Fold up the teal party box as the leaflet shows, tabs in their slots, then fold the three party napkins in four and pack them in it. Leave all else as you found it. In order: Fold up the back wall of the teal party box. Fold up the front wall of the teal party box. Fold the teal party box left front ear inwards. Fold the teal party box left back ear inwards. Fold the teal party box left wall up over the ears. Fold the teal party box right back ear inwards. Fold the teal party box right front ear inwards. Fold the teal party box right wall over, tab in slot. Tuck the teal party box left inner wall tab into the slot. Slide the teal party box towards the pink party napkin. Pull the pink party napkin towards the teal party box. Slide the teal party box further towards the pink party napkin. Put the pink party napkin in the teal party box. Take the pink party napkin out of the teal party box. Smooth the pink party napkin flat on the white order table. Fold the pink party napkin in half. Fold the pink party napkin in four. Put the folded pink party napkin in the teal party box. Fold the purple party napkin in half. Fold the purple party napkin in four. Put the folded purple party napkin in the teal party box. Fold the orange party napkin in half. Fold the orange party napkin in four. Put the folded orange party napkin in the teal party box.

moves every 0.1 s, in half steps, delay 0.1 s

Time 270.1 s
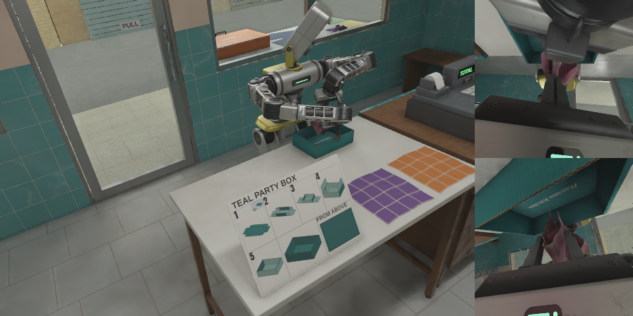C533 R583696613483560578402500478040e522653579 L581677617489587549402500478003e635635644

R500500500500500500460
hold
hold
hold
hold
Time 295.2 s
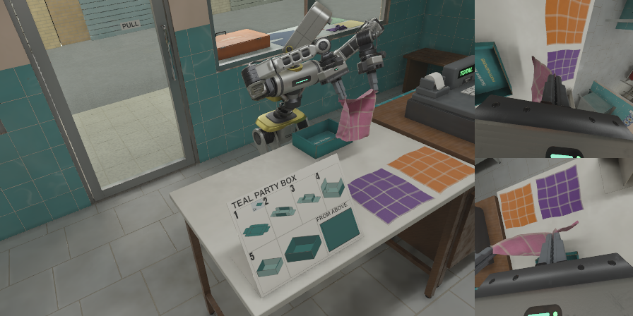C533 R591645564534588466415514450003e504620589 L630650587514587453527451417002e652608678

R519536469e512514491 L519538469
R519538469 L520538467
R518536466 L517536468
R519538469 L519536469
R518534471 L518534471
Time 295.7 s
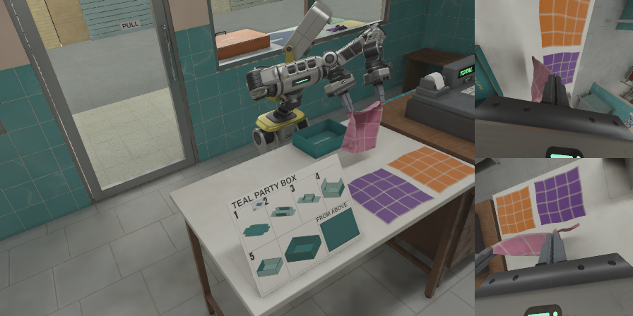C533 R596655555534588466415514450003e509624586 L635660578514587453527451417002e653614671

R512522481 L512522481
hold
hold
hold
hold
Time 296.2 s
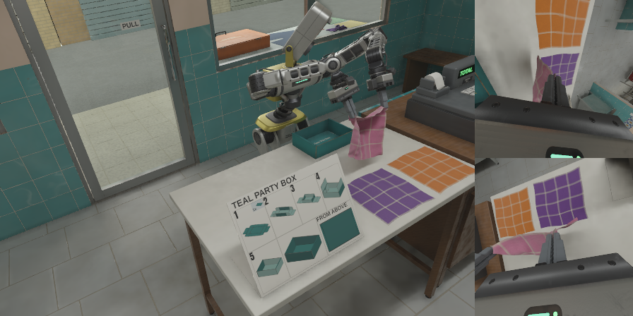C533 R598658553534588466415514450003e510626585 L636663576514587453527451417002e653616669

hold
hold
hold
hold
hold
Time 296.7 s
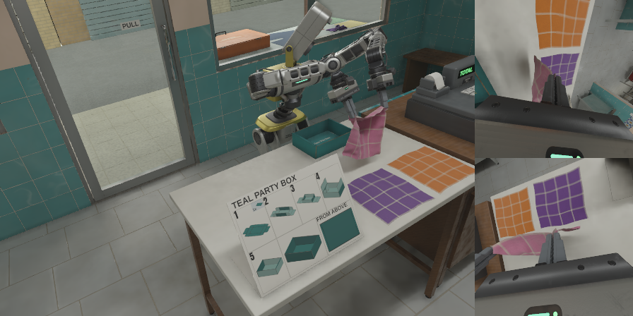C533 R598658553534588466415514450003e510626585 L636663576514587453527451417002e653616669

hold
hold
hold
hold
hold
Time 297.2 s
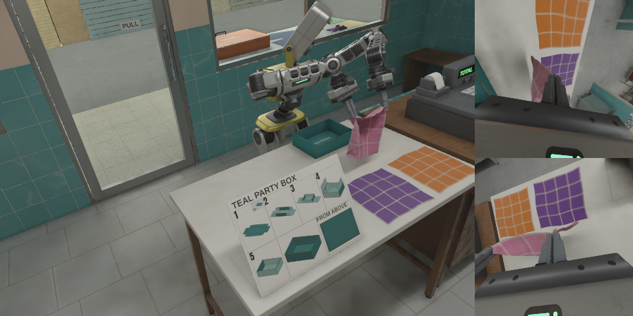C533 R598658553534588466415514450003e510626585 L636663576514587453527451417002e653616669

hold
hold
hold
hold
hold
